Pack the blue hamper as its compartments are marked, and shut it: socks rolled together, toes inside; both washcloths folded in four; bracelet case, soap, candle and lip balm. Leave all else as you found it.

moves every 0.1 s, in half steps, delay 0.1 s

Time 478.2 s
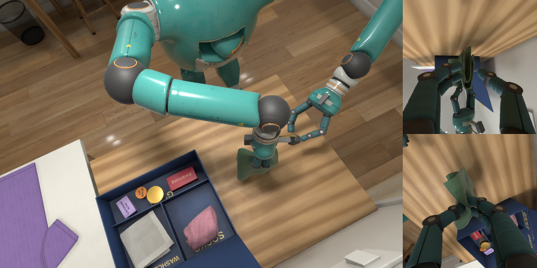C567 R524669299500600491498491400002t500485646i512502646m488505647e452603322 L557679321440553440565490425027t500523645i512478647m488478647e629619415

R500506500500506500500 L472518475492496523500
R502504499500506500500 L472518475492496521500
R502504499 L472518475492494521500
R500504500500504500500 L477516482493496518500
R500502500 L486510487495498513500
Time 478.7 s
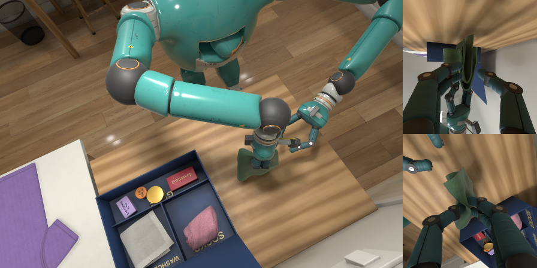C567 R524671299500600491493491401002t500485646i512502646m488505647e453603322 L549684314433535434570498428027t500523645i512478647m488478647e629638410

L492504492496498506500
R500500500
hold
hold
hold
hold
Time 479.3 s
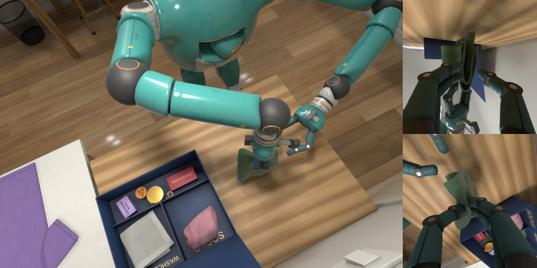C567 R524671299500600491492491401002t500485646i512502646m488505647e453604322 L547685312433531433570500429027t500523645i512478647m488478647e629645410

hold
hold
L493500499499502503500
L483498496
L475498493499504503500
L468494492496506502500
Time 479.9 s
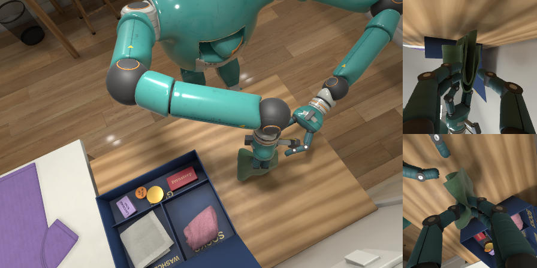C567 R524671299500600491492491401002t500485646i512502646m488505647e453604322 L545684312431530434570500428027t500523645i512478647m488478647e628646409

L466496491496506502500
L465496489
L464496487501502502500
L466494486
L474496490500500500500
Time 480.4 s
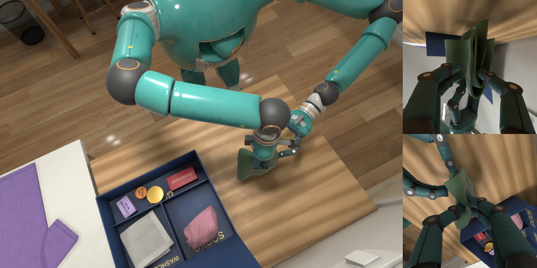C567 R524671299500600491492491401002t500485646i512502646m488505647e453604322 L535683309428527436567500425027t500523645i512478647m488478647e625647401

L482498493
hold
L497500499
hold
hold
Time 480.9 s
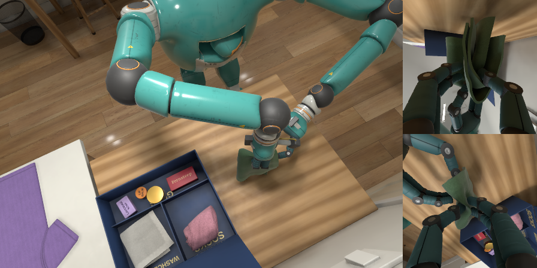C567 R524671299500600491492491401002t500485646i512502646m488505647e453604322 L532683308428527436567500426027t500523645i512478647m488478647e623644397

hold
hold
hold
hold
hold
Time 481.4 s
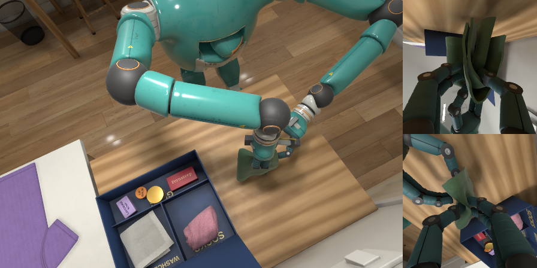C567 R524671299500600491492491401002t500485646i512502646m488505647e453604322 L532683308428527436567500426027t500523645i512478647m488478647e623644397

hold
hold
hold
L502496499498504501500t500499500i500502500m500502500
L503494497499508503500t500495500i500505500m500506500
L502492495499512503500
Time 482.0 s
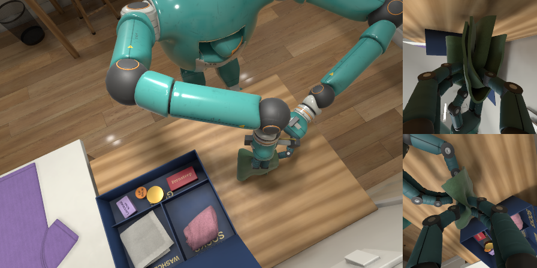C567 R524671299500600491492491401002t500485646i512502646m488505647e453604322 L532682307427527437565500424026t500522645i512479647m488479647e623645397

L507490495497516503500t500496500i500505500m500506500
L509490496495516504500i500501500m500501500
L509488496495516504500t500496499i500504499m500504499e491554508
L506486498496516506500t500492498i500507498m500507498e487544501
L504488498498516505500t500489496i500509497m500509497e486534497
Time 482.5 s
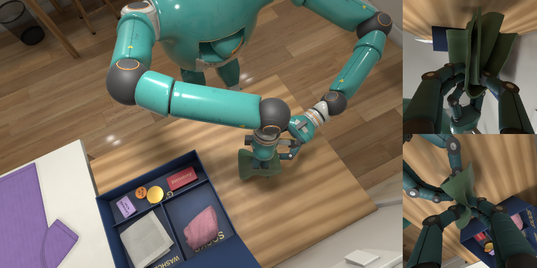C567 R524671299500600491492491401002t500485646i512502646m488505647e453604322 L534679307418522448553500415014t500516645i512485646m488485647e622659400

L504486498498516505500m500508497e486526493
L504486498496516506500t500494498i500505499
L504488498496516506500t500497500i500502500m500503499
L502486499498516505500t500499500i500501500m500502500
L503488501498514505500t500500501m500501500
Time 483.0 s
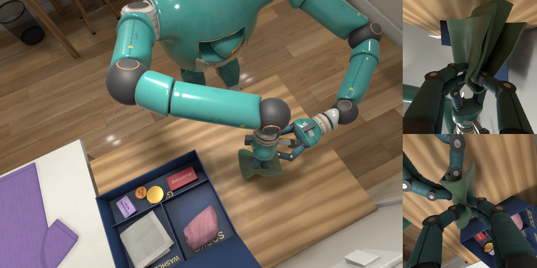C567 R524671299500600491492491401002t500485645i512502646m488505647e453604322 L534675307409516461540500408004t500511644i512490645m488490645e618667398

L503490501498510505500
Lt500501500i500500501
L500498500
Lt500501500
Lm500500501
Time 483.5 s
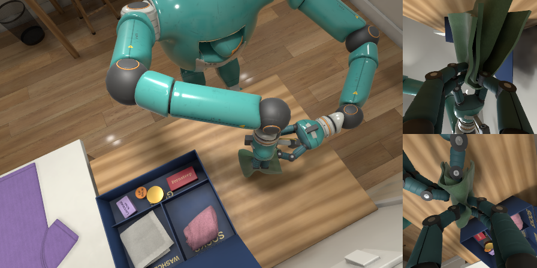C567 R524671299500600491492491401002t500485645i512502646m488505647e453604322 L535673307407513466534500406006t500513644i512489646m488490646e616668396

Li500499500
hold
hold
hold
hold
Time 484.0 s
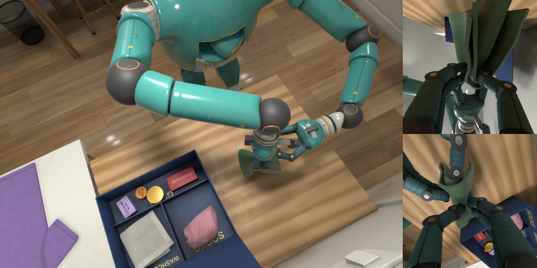C567 R524671299500600491492491401002t500485645i512502646m488505647e453604322 L535673307407513466534500406007t500513645i512488647m488490647e616668396

hold
hold
R500504500 L499504498
R500508500 L499510498
R500512500 L500514500
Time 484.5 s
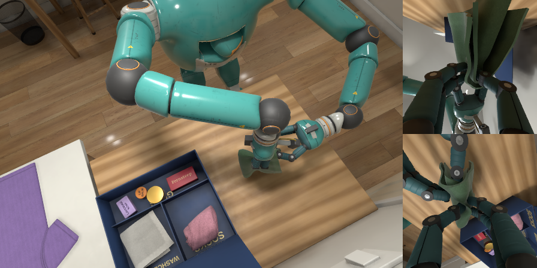C567 R524671299500600491492491401002t500485645i512502646m488505647e453604322 L535674307407513466534500406007t500513645i512488647m488490647e616668396

R500514500 L500518500
R500516500 L498520501
R500518500 L498520501
R500518500 L499518498
R500516500 L499518498
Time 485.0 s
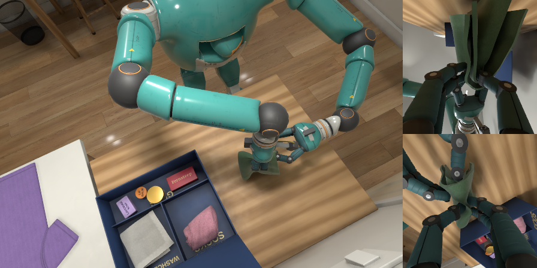C567 R524676299500600491492491401002t500485645i512502646m488505647e453606321 L534679307407513466534500406007t500513645i512488647m488490647e615671397

R500512500 L498516501
R500508500 L500512500
hold
hold
hold
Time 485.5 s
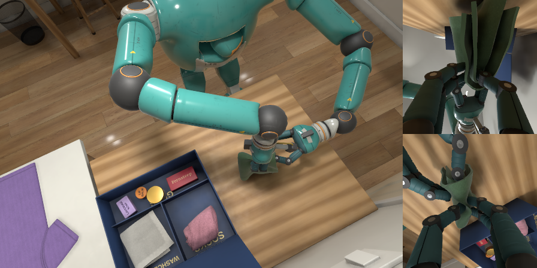C567 R524678299500600491492491401002t500485645i512502646m488505647e453607321 L534682307407513466534500406007t500513645i512488647m488490647e614673397

hold
hold
Rt500512495i500492496m500491496
Rt500504497i500503498m500502498
R499500498t500494500i500517500m500515500
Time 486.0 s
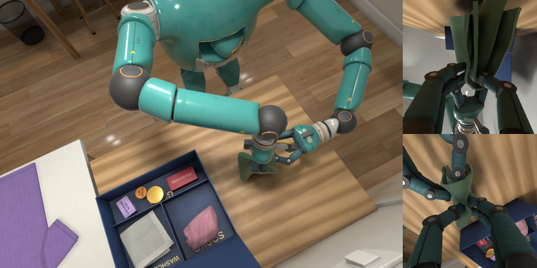C567 R524678299500600491492491401002t500485646i512503646m488505647e453607321 L534682307407513466534500406007t500513645i512488647m488490647e614673397

Rt500489500i500521500m500519500
Rt500488501i500521501m500519500
Rt500492500i500512500m500511500
Rt500498500i500504500m500504500
hold
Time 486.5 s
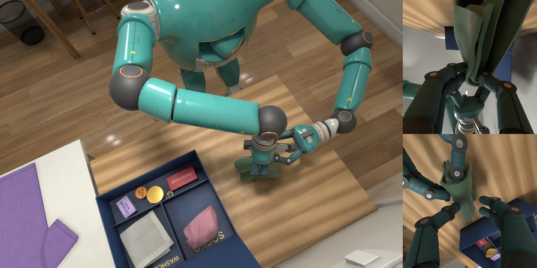C567 R524678298500600491492491401035t500473645i512526646m488525646e453607321 L534682306407513466534500406007t500513645i512488647m488490647e614673397

hold
hold
hold
R501500497
hold
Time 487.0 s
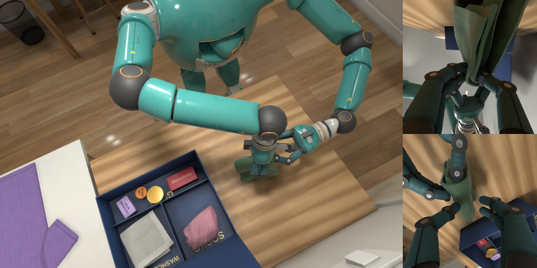C567 R524678298500600491492491401034t500474645i512525646m488525647e453607321 L534682306407513466534500406007t500513645i512488647m488490647e614673397

R499500498
R499500498
hold
R501500497
hold
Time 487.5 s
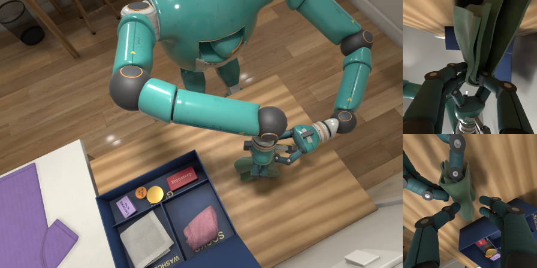C567 R524678298500600491492491401034t500474645i512525646m488525647e453607321 L534682306407513466534500406007t500513645i512488647m488490647e614673397

R499500498
R499500498
hold
hold
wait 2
R496502502502496495500t500495500i500505500m500505500
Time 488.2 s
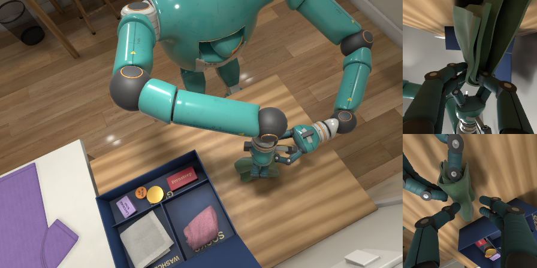C567 R524678297500600491492491401034t500474645i512525646m488525647e453607321 L534682306407513466534500406007t500513645i512488647m488490647e614673397

R493502505502492488500
R492502506503490486500
R494502507504490485500
R494502507505490487500
R492502506503490488500
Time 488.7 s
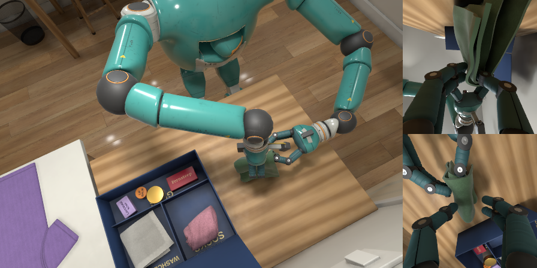C567 R523679299511599494499494400044t500469645i512530646m488530647e446609319 L534682307407513466534500406007t500513645i512488647m488490647e614673397

R492502506503490486500
R493504505503490486500
R497508503503492488500
R502512504504494489500
R503516503504494489500e482510499
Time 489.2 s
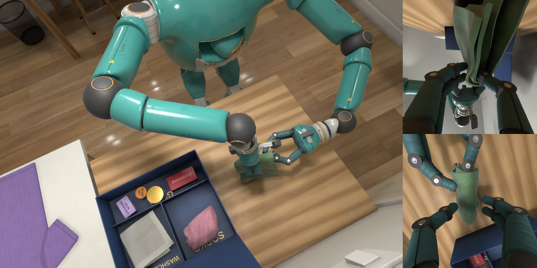C567 R522680300523597498507497400044t500469645i512530646m488530647e437612319 L534682307407513466534500406007t500513645i512488647m488490647e614673397

R503514501503494488500
R503514501503494488500
R503514503504496489500
R503514503504496489500
R503514501504494489500
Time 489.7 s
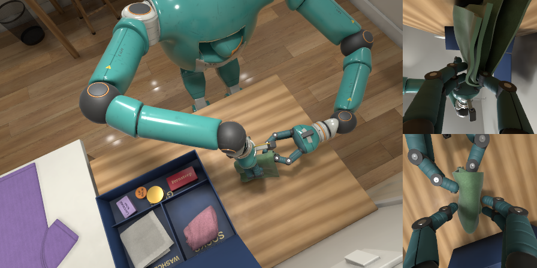C567 R523684301533594503512499401044t500469645i512530646m488530647e433616318 L534682306407513466534500406007t500513645i512488647m488490647e614673397

R503508501501496493500
hold
R500500500
hold
hold
